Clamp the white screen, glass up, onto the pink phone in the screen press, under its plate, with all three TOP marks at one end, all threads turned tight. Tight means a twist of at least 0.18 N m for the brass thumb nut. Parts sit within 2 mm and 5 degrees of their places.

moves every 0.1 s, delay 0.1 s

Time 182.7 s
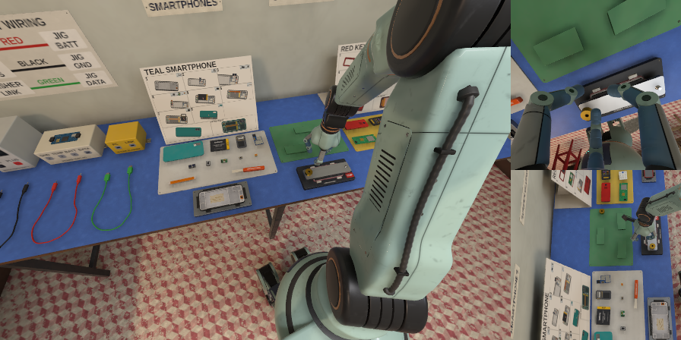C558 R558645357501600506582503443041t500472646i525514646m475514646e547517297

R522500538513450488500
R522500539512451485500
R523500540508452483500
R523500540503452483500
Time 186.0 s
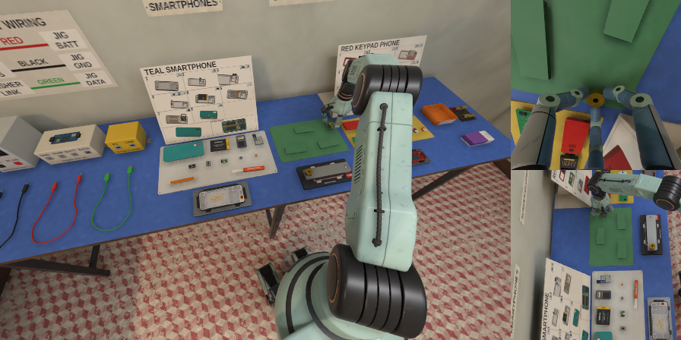C558 R588660410500600500507500600025t500480647i517511647m481511646e566563333

R500469497500491500500t500502499i496497498m503498498
R500460492500482500500t500507497i491494495m509495496
R500461482500468500500t500513495i485492492m513492493
R499470472499455500500t500512494m513492493
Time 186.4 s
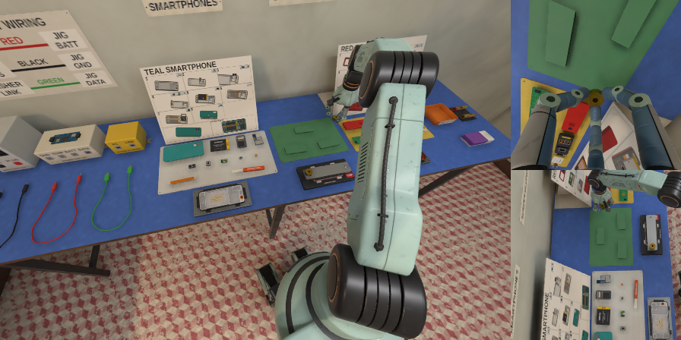C558 R588646407500600501486499599023t500481646i516509646m483510646e565555329

R499482463499448500500t500511495
R499492457499446500500i487492493
R500498455499446499500i487491493m514492493
R500499455499447499500
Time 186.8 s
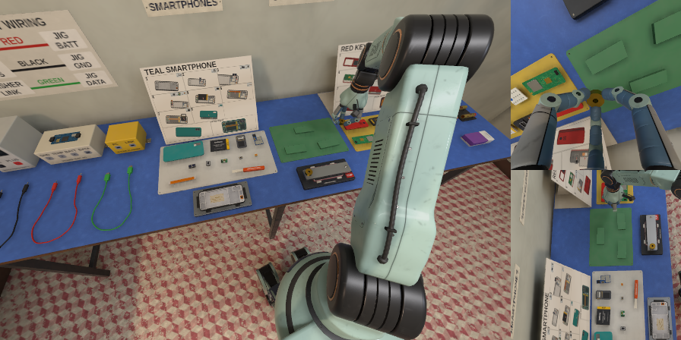C558 R588639391500600501421499561021t500482646i515510646m483510646e563538319

R499500455499446500500
R499500456499447500500
R499501455499446499500
R499501455499447499500
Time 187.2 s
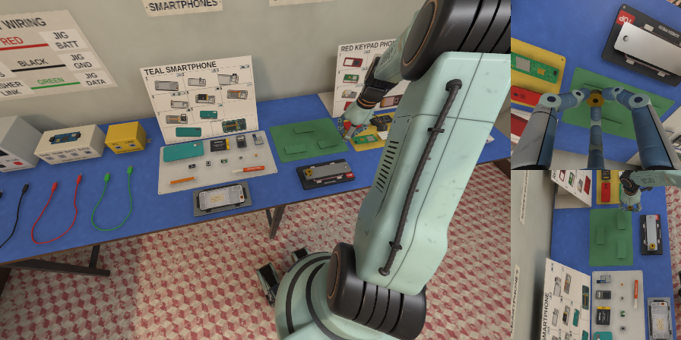C558 R588639371500600501401500485021t500482646i516509646m483510646e561526308

R500500458499454500500
R500500461499461500500
R499500469499475500500
R500500478499489500500
